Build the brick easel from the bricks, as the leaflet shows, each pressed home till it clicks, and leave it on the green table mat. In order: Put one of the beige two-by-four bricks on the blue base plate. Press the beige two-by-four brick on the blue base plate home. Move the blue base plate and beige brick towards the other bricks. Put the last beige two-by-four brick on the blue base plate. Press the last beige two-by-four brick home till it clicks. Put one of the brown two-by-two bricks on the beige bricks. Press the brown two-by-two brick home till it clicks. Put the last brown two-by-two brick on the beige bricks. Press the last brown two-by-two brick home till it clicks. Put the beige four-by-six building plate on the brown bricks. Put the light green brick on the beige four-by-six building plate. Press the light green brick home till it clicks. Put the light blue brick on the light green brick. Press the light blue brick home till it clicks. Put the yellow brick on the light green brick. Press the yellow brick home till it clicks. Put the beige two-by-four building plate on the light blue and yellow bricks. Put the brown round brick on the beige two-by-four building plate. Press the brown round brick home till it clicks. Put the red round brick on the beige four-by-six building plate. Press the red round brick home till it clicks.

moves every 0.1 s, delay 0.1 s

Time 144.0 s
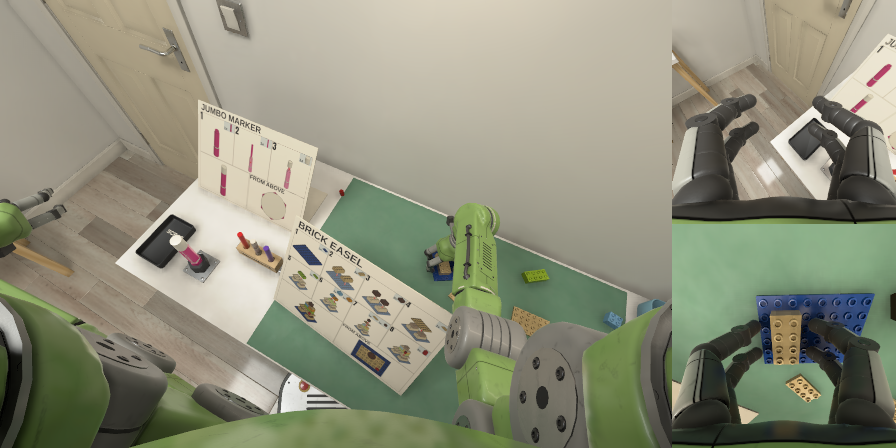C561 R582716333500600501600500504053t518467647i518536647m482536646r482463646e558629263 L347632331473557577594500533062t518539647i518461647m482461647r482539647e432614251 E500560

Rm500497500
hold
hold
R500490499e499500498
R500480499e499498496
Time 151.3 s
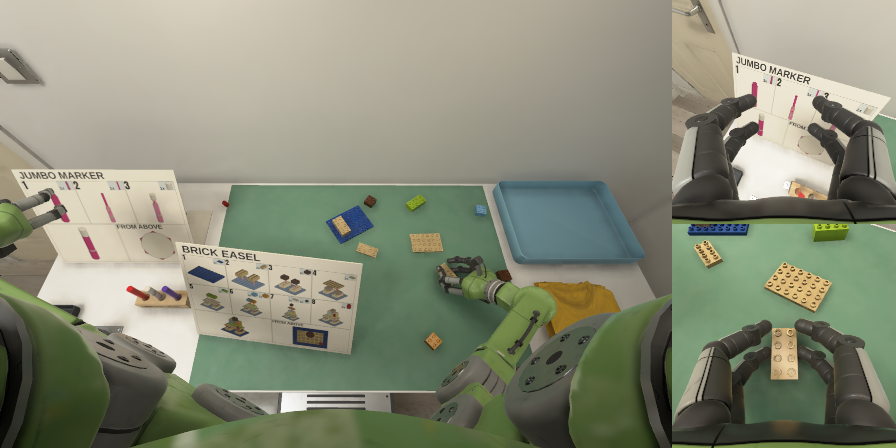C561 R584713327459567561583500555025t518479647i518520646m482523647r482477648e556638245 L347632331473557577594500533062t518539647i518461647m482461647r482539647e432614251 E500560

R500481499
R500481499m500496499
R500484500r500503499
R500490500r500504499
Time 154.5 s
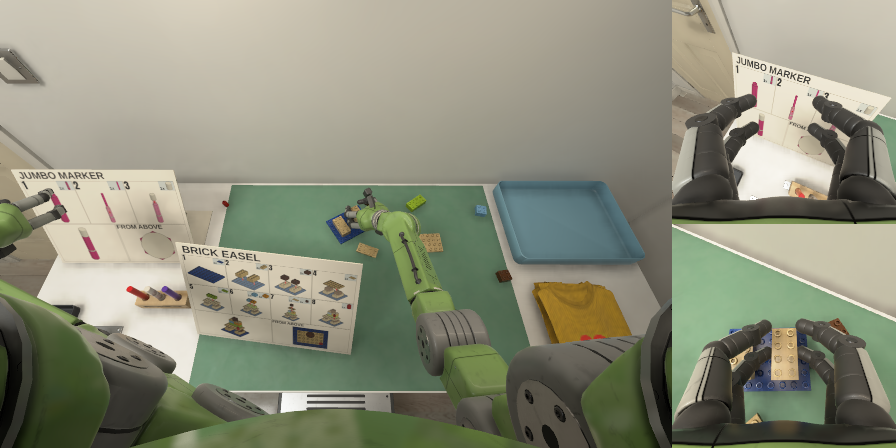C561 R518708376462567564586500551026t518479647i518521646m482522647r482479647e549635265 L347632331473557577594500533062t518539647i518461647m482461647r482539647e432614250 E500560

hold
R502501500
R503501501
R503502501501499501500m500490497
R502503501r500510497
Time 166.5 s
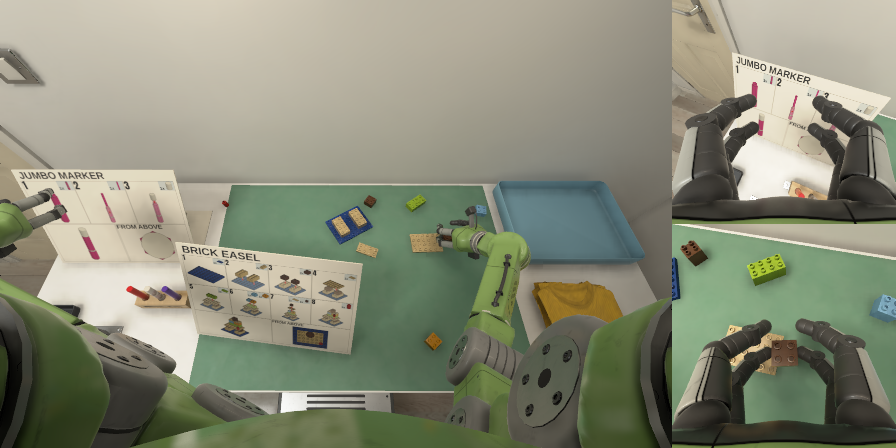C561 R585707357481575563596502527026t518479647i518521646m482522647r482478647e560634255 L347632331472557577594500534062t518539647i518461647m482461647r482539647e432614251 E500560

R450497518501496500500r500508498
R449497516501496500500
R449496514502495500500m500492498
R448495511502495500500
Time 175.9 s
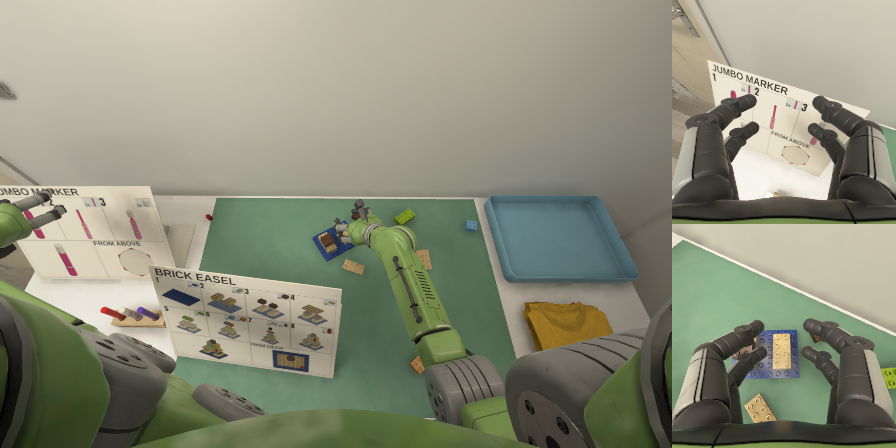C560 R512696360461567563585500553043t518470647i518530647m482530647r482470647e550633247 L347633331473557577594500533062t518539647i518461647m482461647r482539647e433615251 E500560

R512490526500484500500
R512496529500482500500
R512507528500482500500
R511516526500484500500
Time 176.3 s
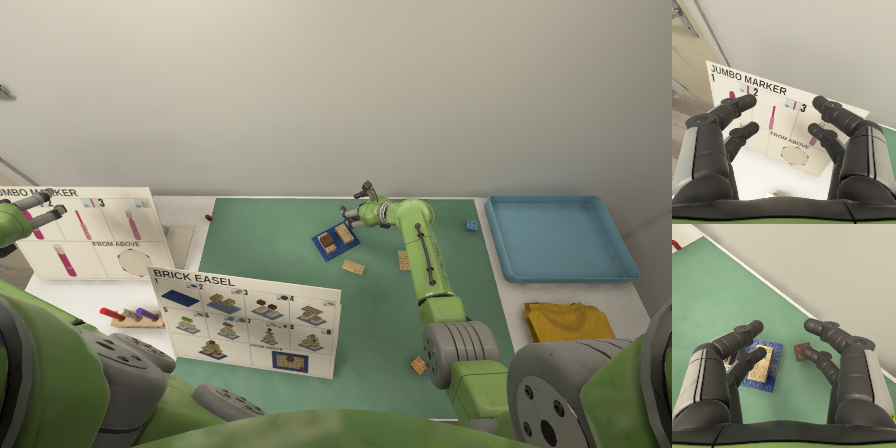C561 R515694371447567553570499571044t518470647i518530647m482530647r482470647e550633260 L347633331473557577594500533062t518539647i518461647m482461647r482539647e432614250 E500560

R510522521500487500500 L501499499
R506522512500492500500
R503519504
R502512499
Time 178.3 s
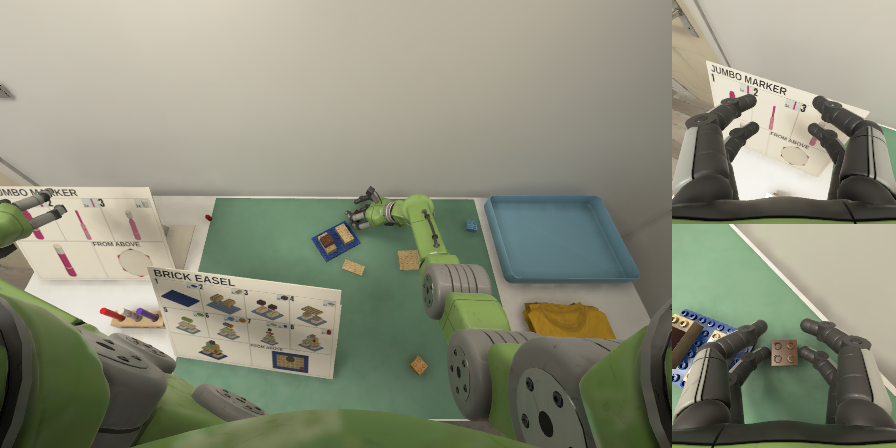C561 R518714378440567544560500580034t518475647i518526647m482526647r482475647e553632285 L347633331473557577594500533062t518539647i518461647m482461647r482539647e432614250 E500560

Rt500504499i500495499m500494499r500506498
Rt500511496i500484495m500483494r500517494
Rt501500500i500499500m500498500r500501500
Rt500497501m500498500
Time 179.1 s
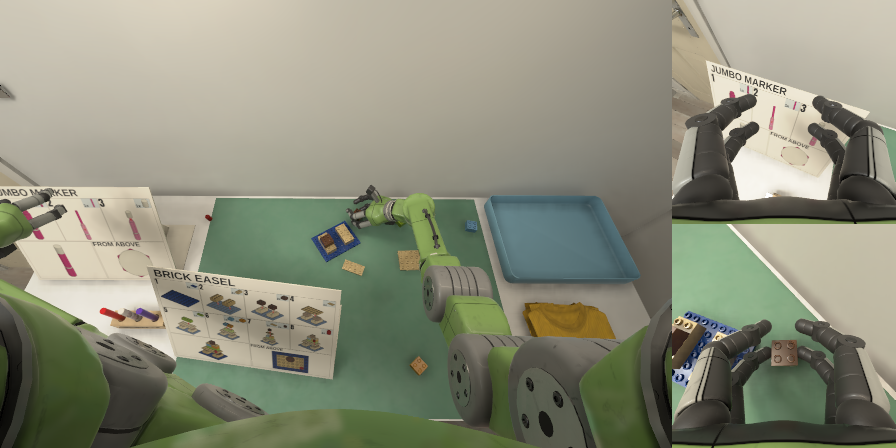C561 R519711378440567544560500580025t518479646i518520646m482523647r482477647e553632283 L347633331473557577594500533062t518539647i518461647m482461647r482539647e432614250 E500560

R500480499
R501483499
R501489499r500504499
Rm500496499
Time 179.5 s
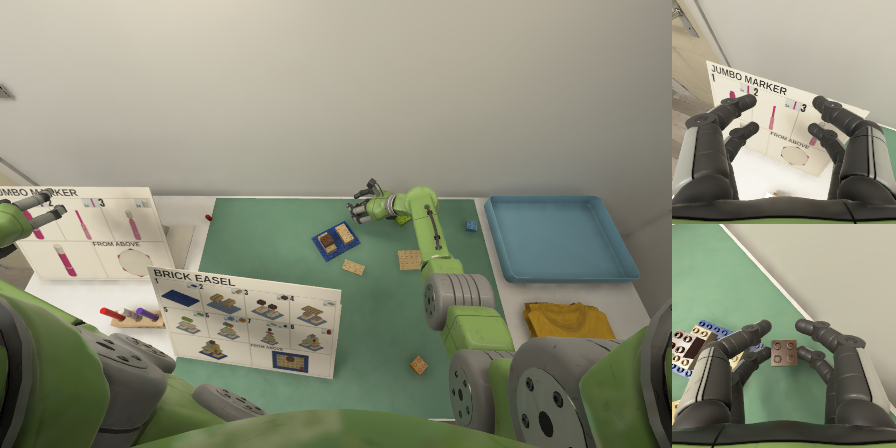C561 R518705378441567544560500580025t518479646i518521646m482522647r482477647e553631280 L347632331473557577594500533062t518539647i518461647m482461647r482539647e432614250 E500560

Rm500495499
Rr500505499
R500498499
R498491495500503500500m500495499
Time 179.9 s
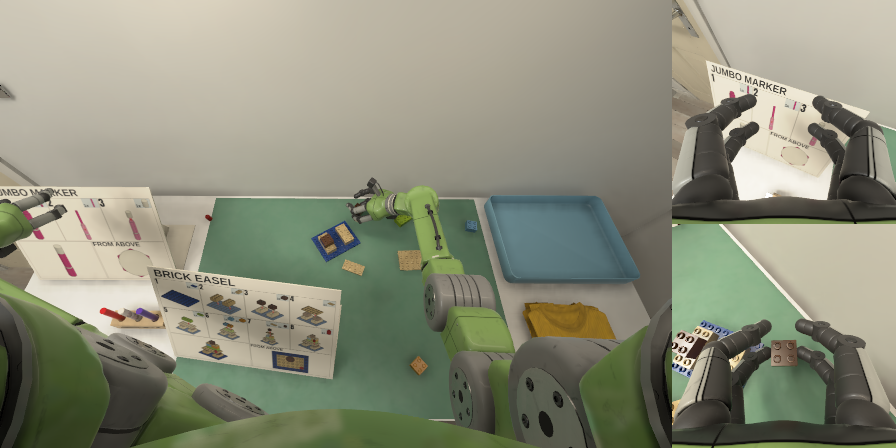C561 R518704378440567544560500580025t518479646i518521646m482522647r482478647e553631280 L347633331473557577594500533062t518539647i518461647m482461647r482539647e432614250 E500560

R495484490501506500500
R490482482501509500500m500494499r500506498
R487484477500513500500
R485491474500515500500
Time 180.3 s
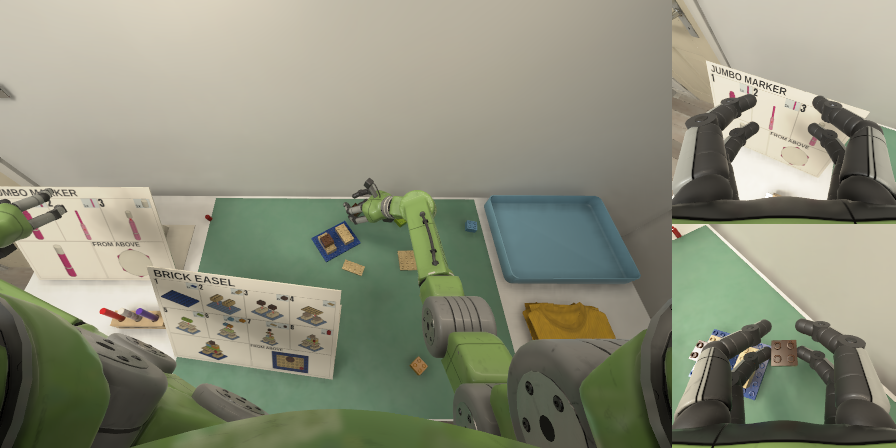C561 R515698373446567550568500574025t518479646i518521646m482522647r482478647e551632270 L347632331473557577594500533062t518539647i518461647m482461647r482539647e432614250 E500560

R484497474500516500500
R485503475500515501500r500506499
R487506478501513501500m500493498
R491511484501509500500r500507499
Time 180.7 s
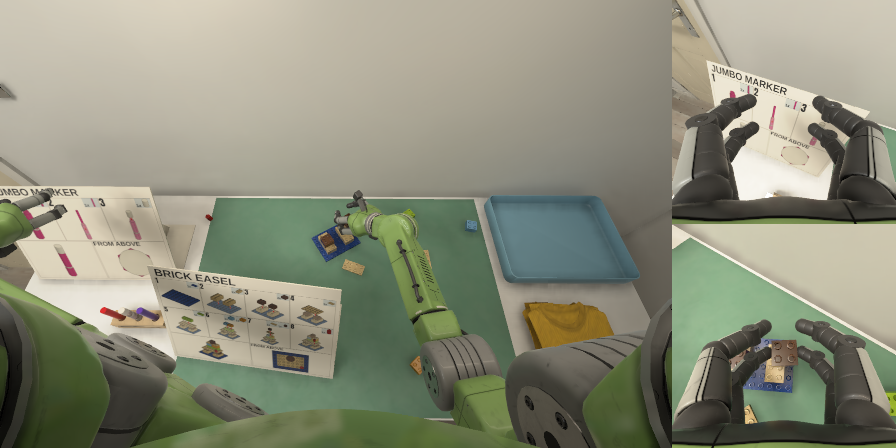C561 R509697364458567561582500557025t518479646i518521646m482522647r482478647e549633254 L347633331473557577594500533062t518539647i518461647m482461647r482539647e432614251 E500560

R495512492501505500500
R499512496m500493498r500507498
R500508498
R501504499
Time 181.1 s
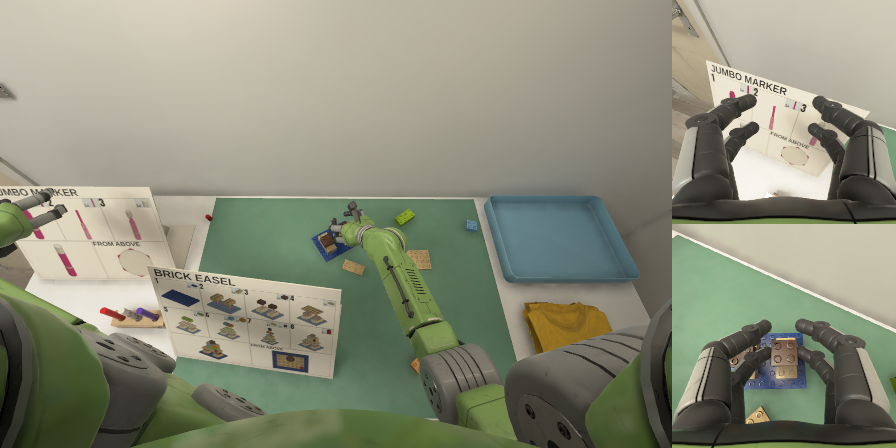C561 R507702361462567564586499551025t518479646i518521646m482522647r482478647e549633250 L347633331473557577594500533062t518539647i518461647m482461647r482539647e432614251 E500560

R501502498m500492497
Rr500508497
R501500499
hold
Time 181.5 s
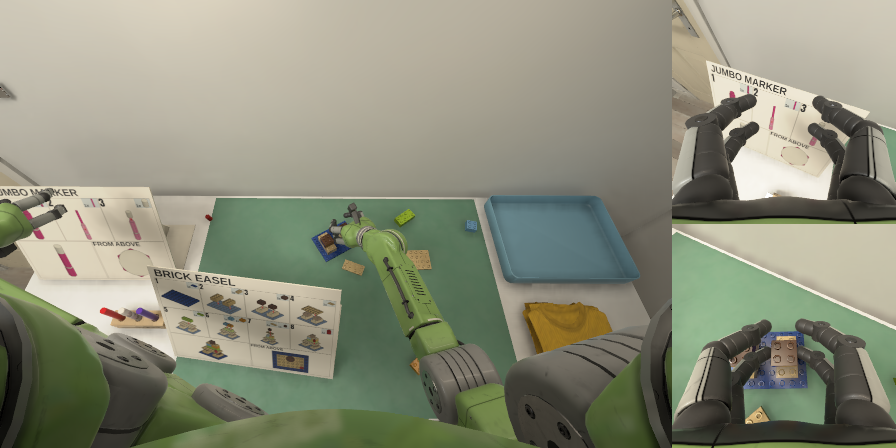C561 R507703360462567564586500551025t518479646i518521646m482522647r482478647e548634250 L347633331473557577594500533062t518539647i518461647m482461647r482539647e432614251 E500560

hold
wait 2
Rm500491497
hold
R501499499r500509497
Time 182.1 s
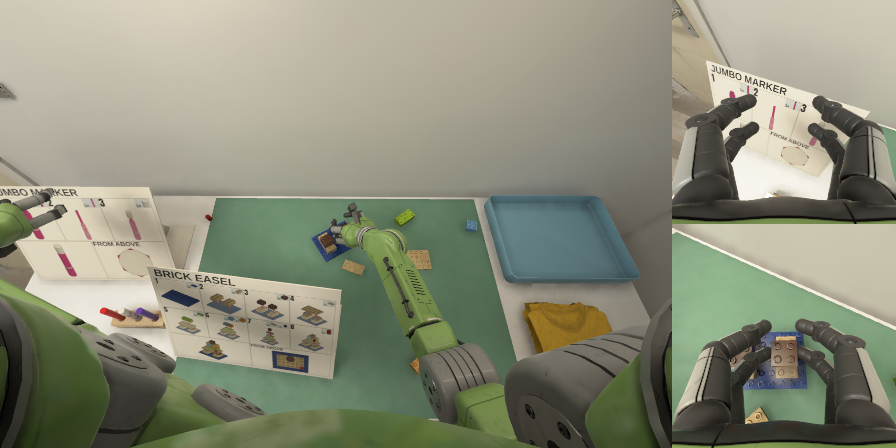C561 R507703361462567564586500551025t518479646i518521646m482521646r482478647e548634250 L347633331473557577594500533062t518539647i518461647m482461647r482539647e432614251 E500560

Rm500491498r500509498
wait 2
R502500501r500510497
R502501502499501501500
R502502501
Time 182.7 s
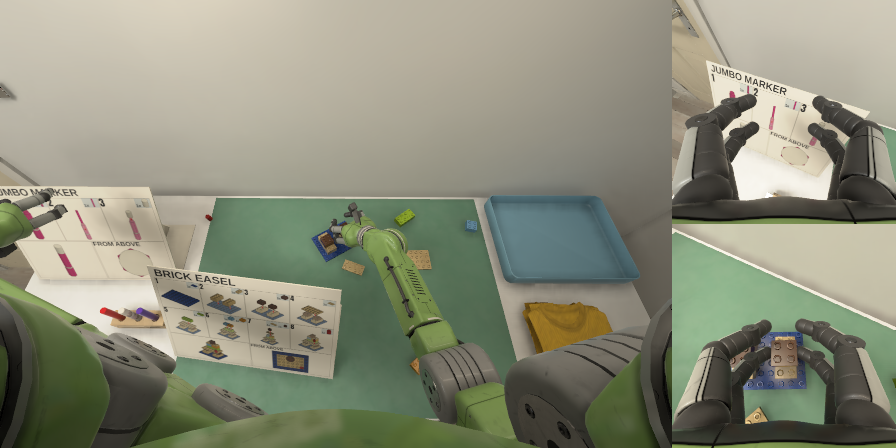C561 R508703361462567564586500551025t518479646i518521646m482521647r482478647e548634250 L347633331473557577594500533062t518539647i518461647m482461647r482539647e432614251 E500560

R501503500
R501505499r500510497
R501506499m500490497
R501506499
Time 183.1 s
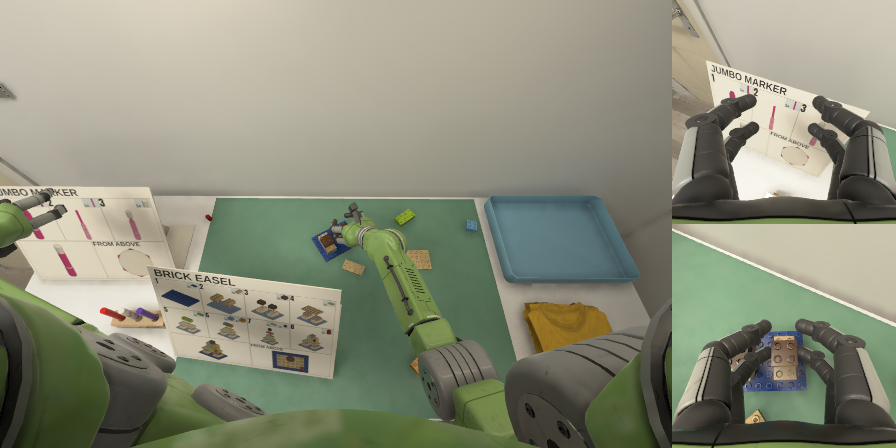C561 R508705361462567564586501550025t518479646i518521646m482522647r482478647e548634252 L347633331473557577594500533062t518539647i518461647m482461647r482539647e432614251 E500560

R501505499r500511497
hold
hold
Rt500497500i500503500m500493497r500508497
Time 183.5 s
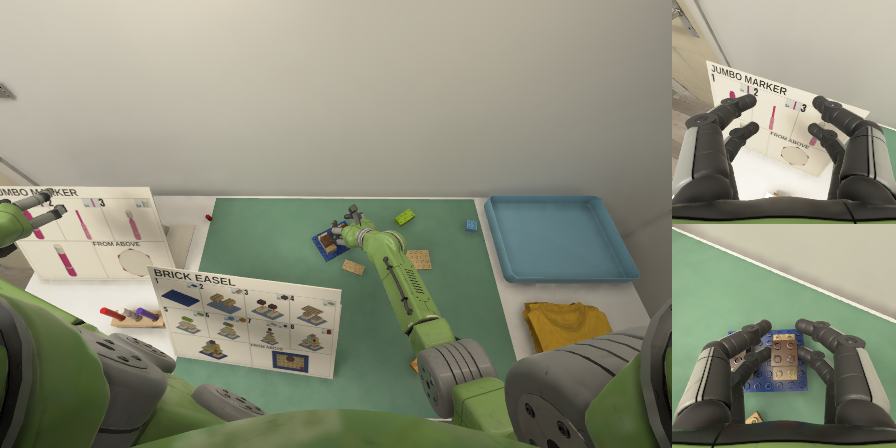C561 R508707361462567564586501550025t518479646i518521646m482521647r482478647e548635252 L347633331473557577594500533062t518539647i518461647m482461647r482539647e432614251 E500560

Rt500491500i500509500m500499498r500501498 L501499499
Rt500492500m500501498r500500498
R501501499m500502499r500498499
R501500499m500503499r500498499
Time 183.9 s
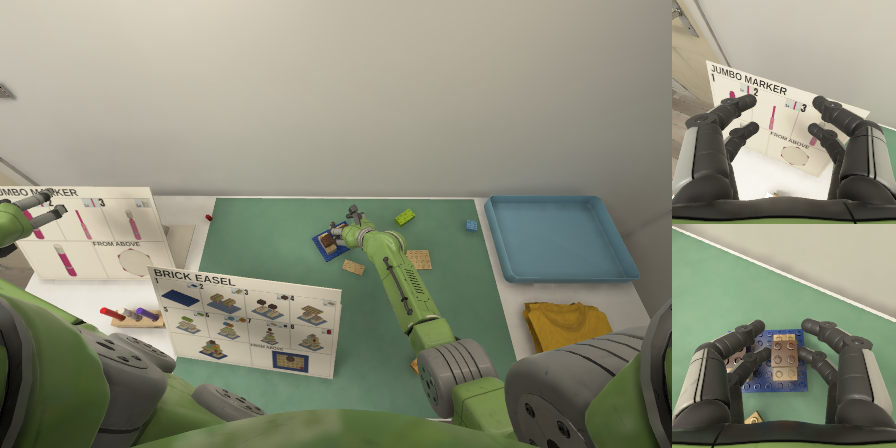C561 R508707361462567564586501550041t518471647i518528646m482523645r482477645e548635252 L347633331473557577594500533062t518539647i518461647m482461647r482539647e432614251 E500560

Rm500503500r500497500
Rm500504501r500495501
Rm500504502r500495502
hold
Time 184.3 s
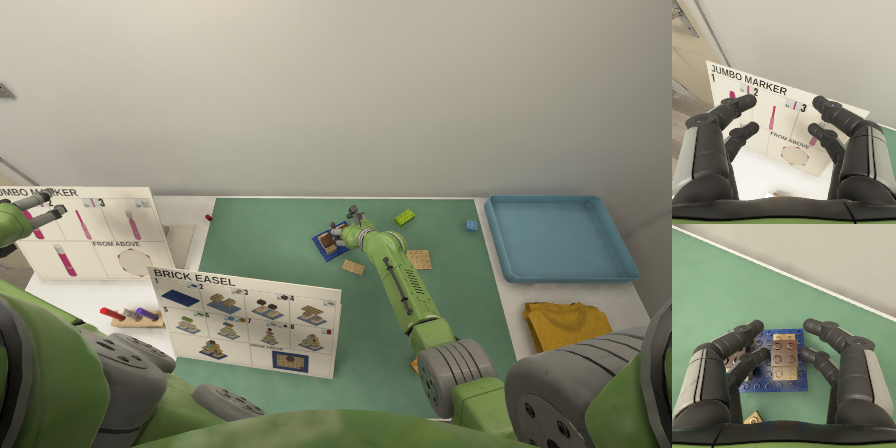C561 R508707361462567564586501550043t518471647i518529646m482527646r482473646e548635252 L347633331473557577594500533062t518539647i518461647m482461647r482539647e432614251 E500560

hold
hold
R501493499
R501487499
R501482499
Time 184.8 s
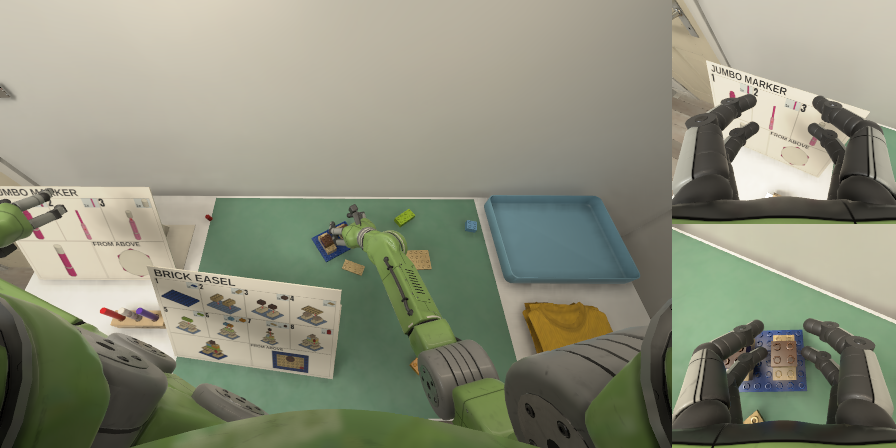C561 R508705361462567564586501550043t518471647i518529646m482529647r482471647e548635252 L347633331473557577594500533062t518539647i518461647m482461647r482539647e432614250 E500560

R501481500501500499500
R506487503
R512496506
R516501509
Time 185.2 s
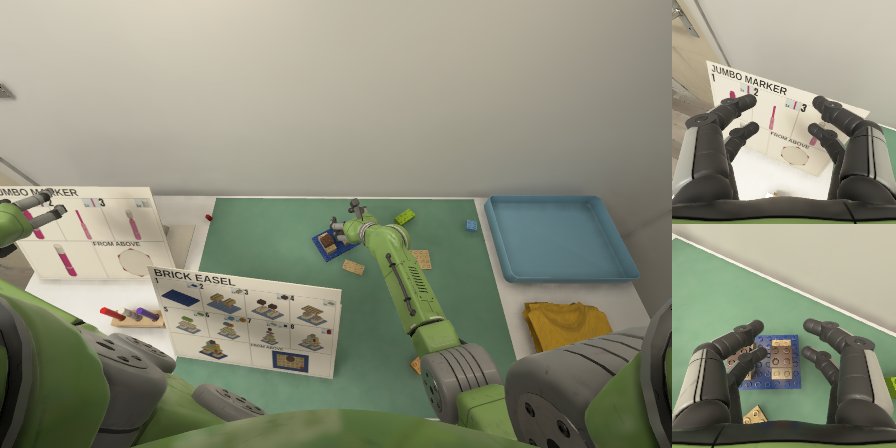C561 R509700362463567564586499550043t518470647i518529646m482529647r482471647e549633250 L347633331473557577594500533062t518539647i518461647m482461647r482539647e432614251 E500560

R515503508
R510505505
R504507500
R501508499
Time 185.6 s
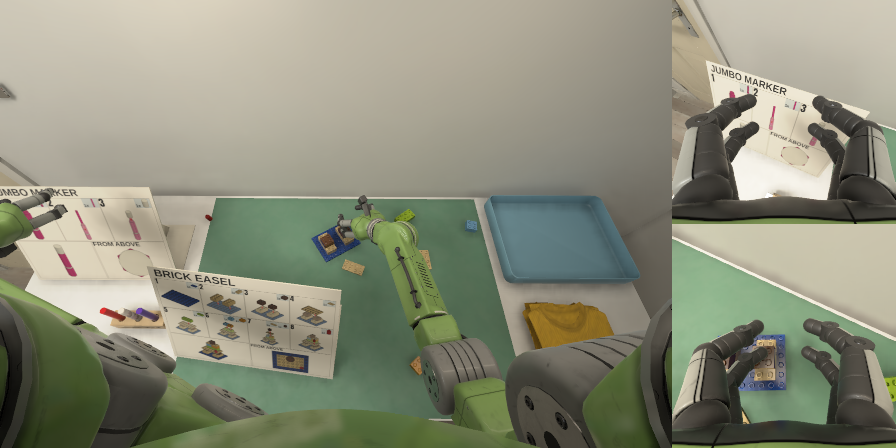C561 R514702365463567564586500550043t518470647i518529646m482529647r482471647e549634253 L347633331473557577594500533062t518539647i518461647m482461647r482539647e432614250 E500560

R501509498
R502511497
R502513495
R502515495
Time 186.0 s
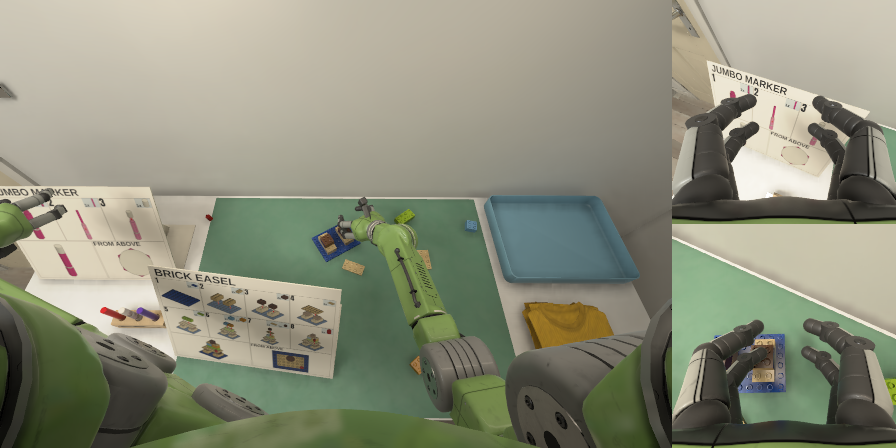C561 R514704366463566565586500550043t518470647i518529646m482529647r482471646e549635254 L347633331473557577594500533062t518539647i518461647m482461647r482539647e432615251 E500560

R502517495499500499500
R503517495
R503516495r500499502
R502510496
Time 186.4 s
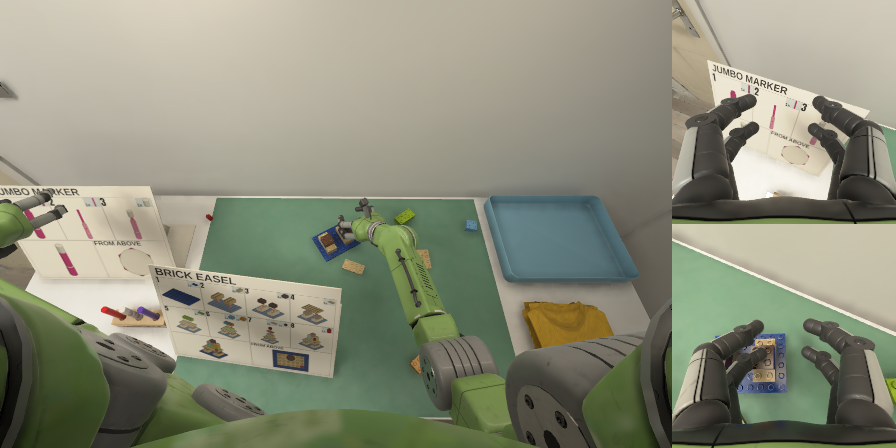C560 R514704367462565565587501550043t518470647i518529646m482529647r482471645e549635255 L347633332473557577594500533062t518539647i518461647m482461647r482539647e432615252 E500560

R501504497r500499503
R501498498
R500492497
R499486490
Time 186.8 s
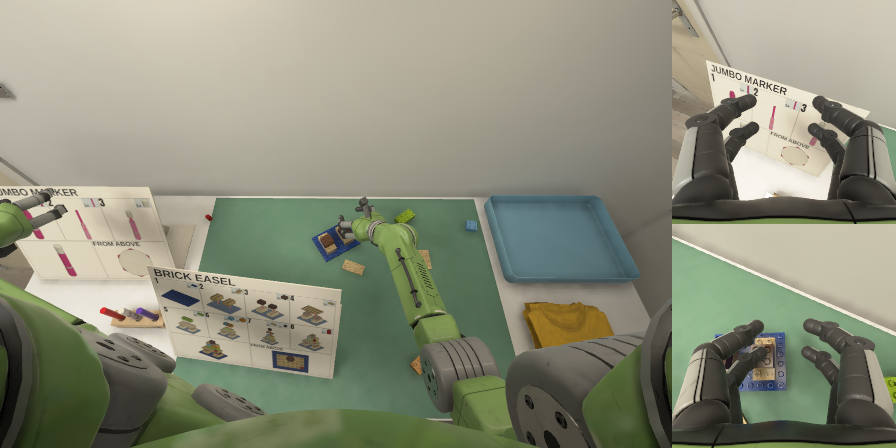C561 R515703365463567564587501550043t518470647i518529646m482529647r482470648e549634253 L347633331473557577594500533062t518539647i518461647m482461647r482539647e432614250 E500560

R499482481r500501499
R500486469
R499491465
R499496476
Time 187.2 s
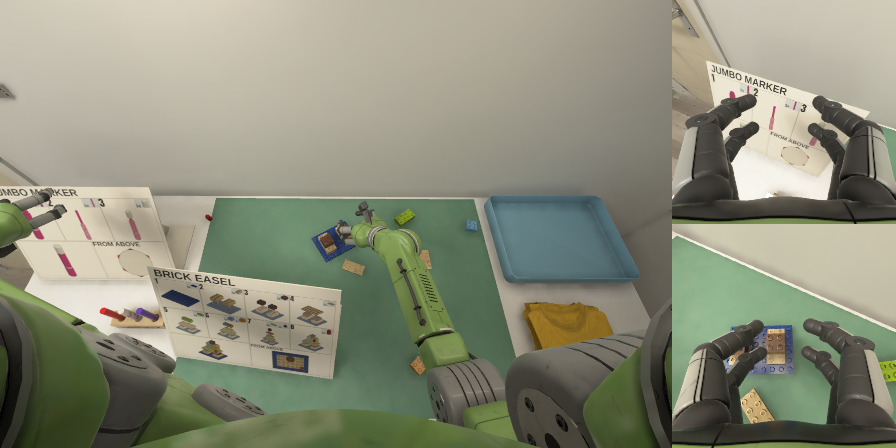C561 R514697356463567564587500550043t518470647i518529646m482529647r482471647e550632245 L347632331473557577594500533062t518539647i518461647m482461647r482539647e432614251 E500560

R500498492
hold
R501501500
Rm500501500
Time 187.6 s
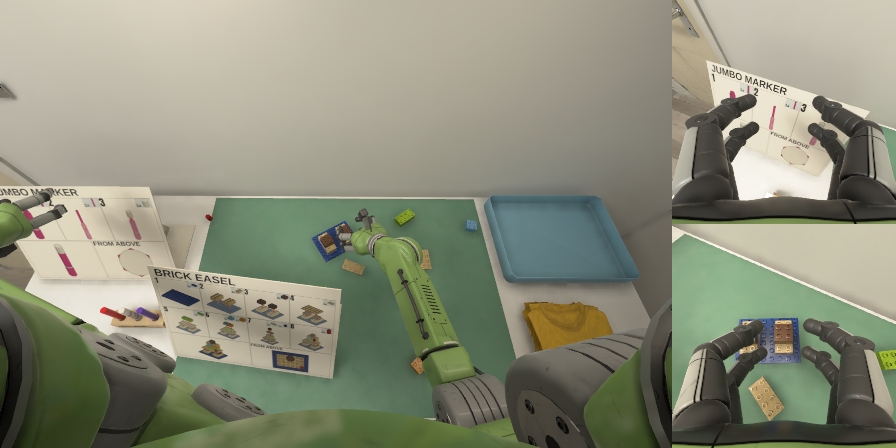C561 R513697352463567564587500550043t518470647i518529646m482529647r482471647e551632239 L347633331473557577594500533062t518539647i518461647m482461647r482539647e432614251 E500560

Rt500494502i500506502m500507502r500493502
Rt500479504i500521504m500521503r500479503
Rt500466502i500535502m500535502r500465502
Rt500468499i500536498m500536498r500464498
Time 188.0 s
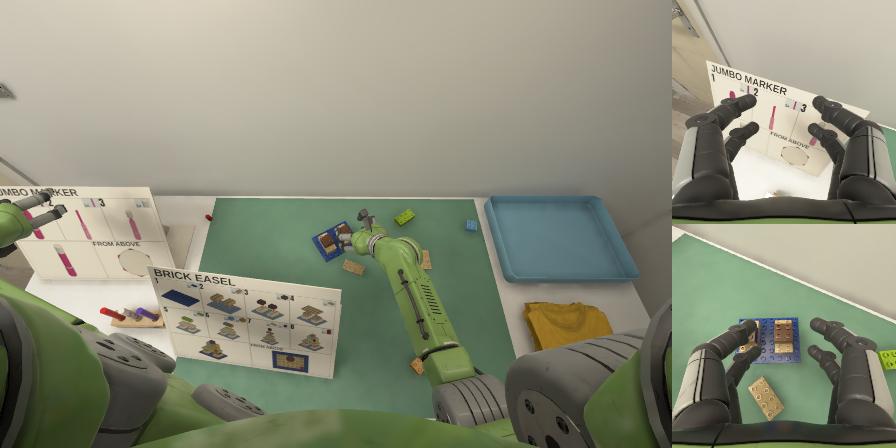C561 R514697352463567564587500550072t518456650i518543650m482543650r482457650e551632239 L347633331473557577594500533062t518539647i518461647m482461647r482539647e432614251 E500560

Rt500478496i500524496m500524496r500476496
Rt500489497
hold
hold
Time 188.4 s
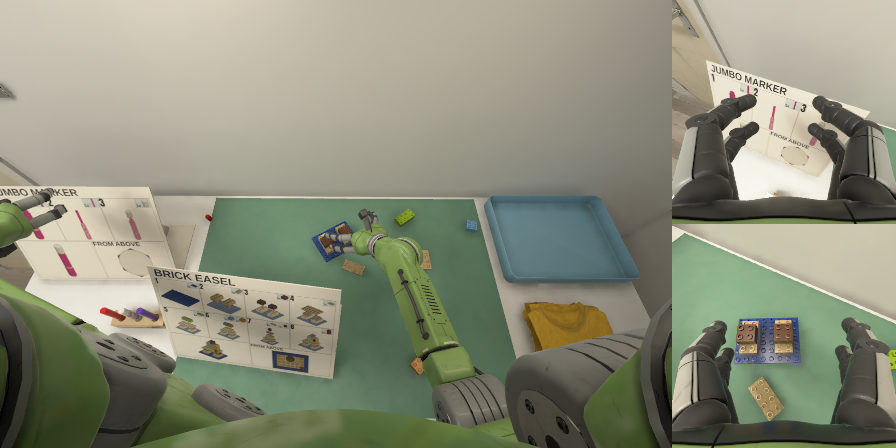C561 R514697352463567564586500550126t518427647i518573647m482573647r482427647e551632239 L347633331473557577594500533062t518539647i518461647m482461647r482539647e432614251 E500560

hold
R506500501498497498500t500505500i500497500m500497500r500502500
R512501504496493496500t500511500i500492500m500492500r500508500
R518501507494489494500t500512500i500488500m500488500r500512500
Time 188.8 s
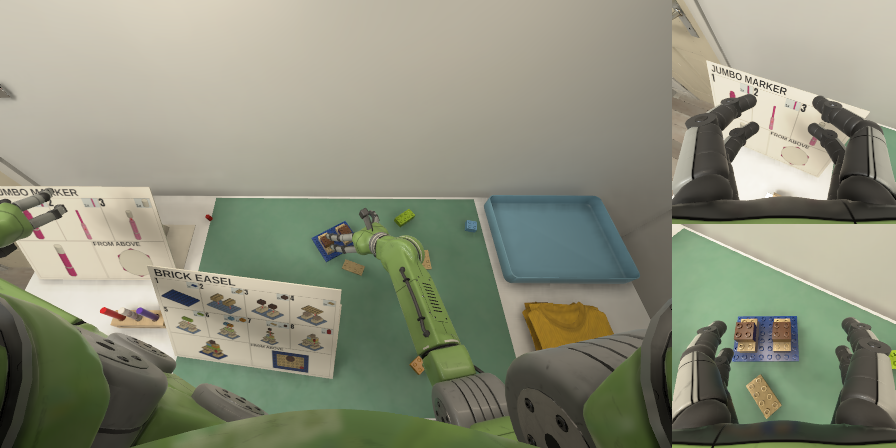C561 R514697352463568563586499552126t518428647i518573647m482573647r482427647e551632240 L347633331473557577594500533062t518539647i518461647m482461647r482539647e432614251 E500560

R522502508493487493500t500509500i500489500m500489500r500511500
R524502509492485492500t500506500i500489500m500489500r500511500
R524503509491485491500t500505500i500489500m500489500r500511500
R524502509491485491500t500505500i500489500m500489500r500511500
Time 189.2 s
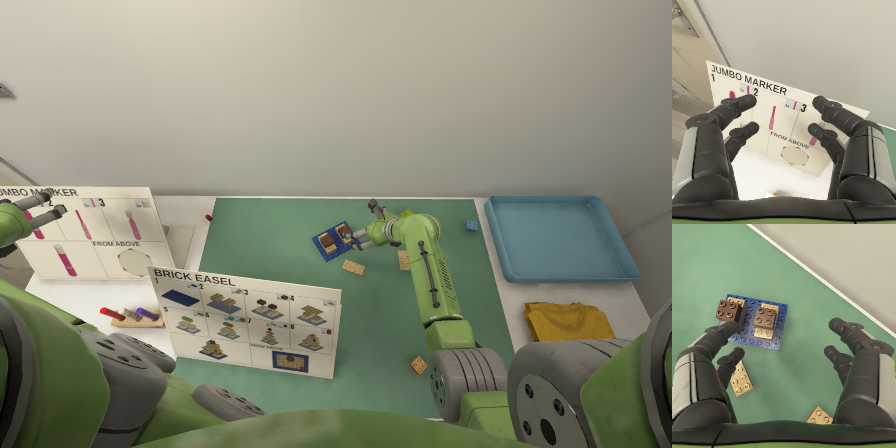C561 R524699355459579546572497569098t518442647i518556647m482556647r482443647e551631250 L347633331473557577594500533062t518539647i518461647m482461647r482539647e432614251 E500560

R524502508491485491500t500506499i500489499m500489499r500511499
R524502505492485490500t500507499i500489494m500489494r500511495
R524503502492485490500t500508500i500488489m500488489r500512490
R524503497493485489500t500508498i500494493m500494493r500506493
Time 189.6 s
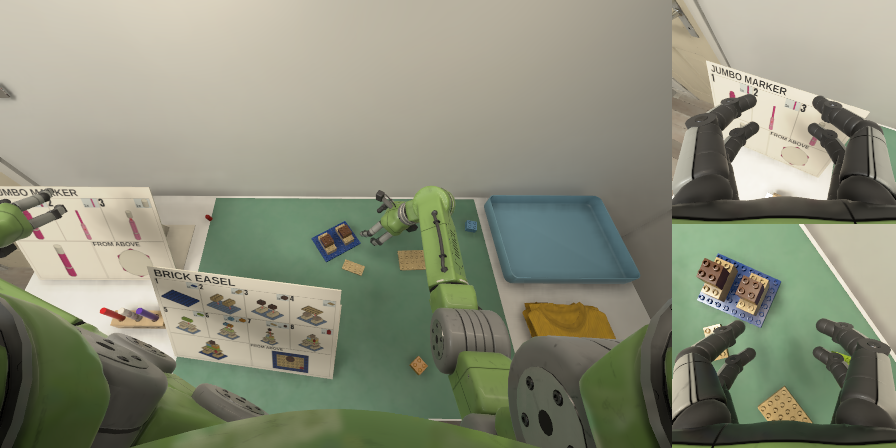C561 R534700358463589527555497584075t518450646i518541643m482541643r482458644e552628264 L347633331473557577594500533062t518539647i518461647m482461647r482539647e432614250 E500560

R523502492494486489500t500509494i500496493m500496493r500504493
R523503485495486488500t500509491i500498497m500498497
R523503482496485488500m500499498
R523504479497485488500t500504494
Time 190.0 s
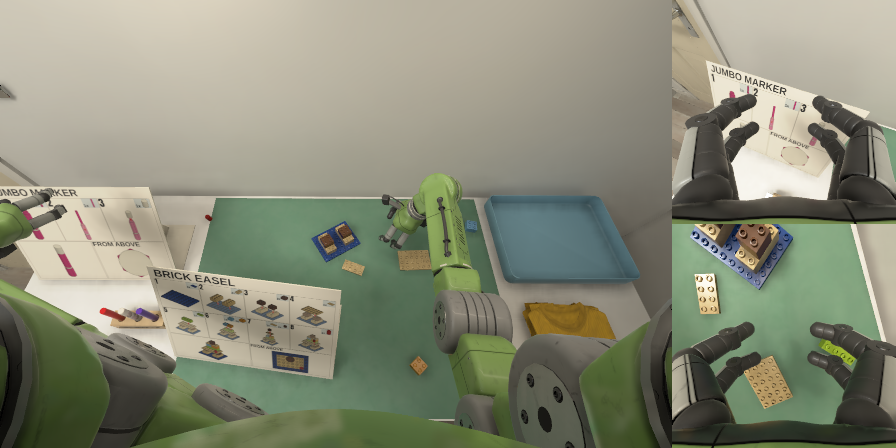C561 R544702353473596513535497594056t518462639i518535635m482535635r482465635e554625270 L347633331473557577594500533062t518539647i518461647m482461647r482539647e432614250 E500560

R523503479497485488500t500503501i500494498m500494498r500506498
R522503479497485488500t500498502i500500499m500500499r500500499
R522504479497485488500t500501500i500499500m500499500r500501500
R521506480497486488500t500501497i500503501m500503501r500497501
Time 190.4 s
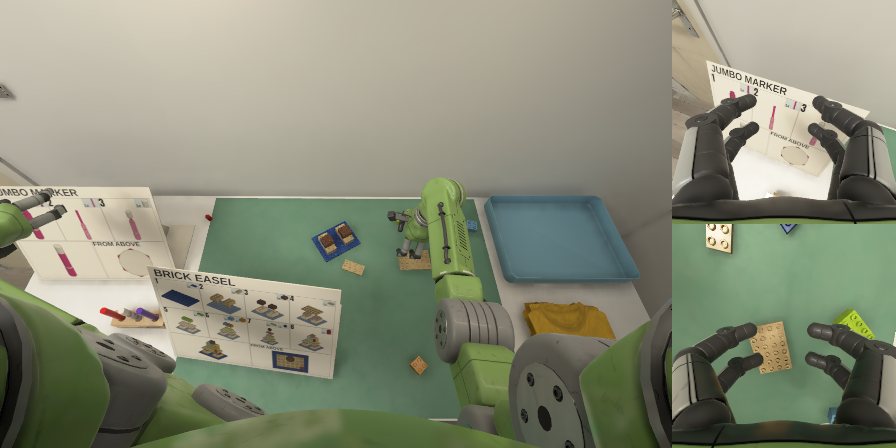C561 R554704344488599504512497599052t518464638i518532634m482533634r482467634e554626267 L347633331473557577594500533062t518539647i518461647m482461647r482539647e432614250 E500560

R518509482497488490500t500501497
R511515488498493494500
R505518495499497497500
R502513499
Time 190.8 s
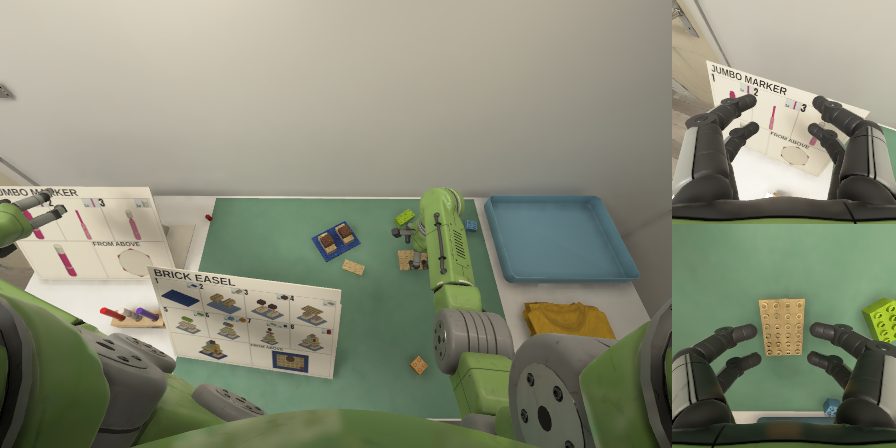C561 R560709338500600500498500600053t518465635i518534635m482535635r482465635e553628264 L347633331473557577594500533062t518539647i518461647m482461647r482539647e432614251 E500560

hold
R500500499
hold
hold
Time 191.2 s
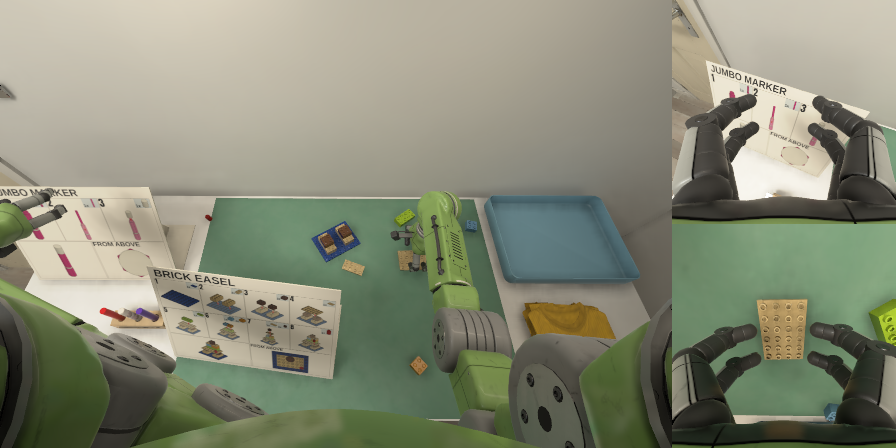C561 R561711338500600500497500600053t518465635i518534635m482535635r482465635e553629264 L347633331473557577594500533062t518539647i518461647m482461647r482539647e432614250 E500560

hold
R501507499
R500515499501501501500
R500517498
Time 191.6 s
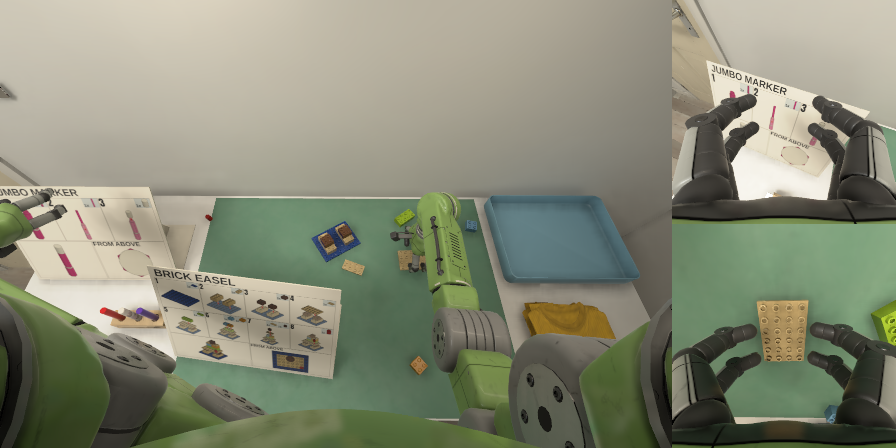C561 R561713338500600500498500600053t518465635i518534635m482535635r482465635e553629264 L347633331473557577594500533062t518539647i518461647m482461647r482539647e432614251 E500560

R501513498
R501511498
R500510499
R500506499
